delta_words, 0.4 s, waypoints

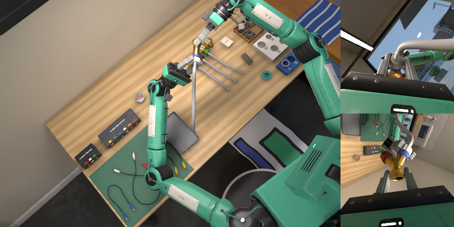R -1 970 654, -68 48 -55, -5 -78 -62, 33. L -12 989 583, 75 -64 19, 66 75 -5, 33. Camera 2332, -10 93 36, 99 11 0

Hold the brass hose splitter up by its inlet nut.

R right 1 up 2 tipnear 1 close 33 L right 1 down 3 away 1 tipnear 1 open 17
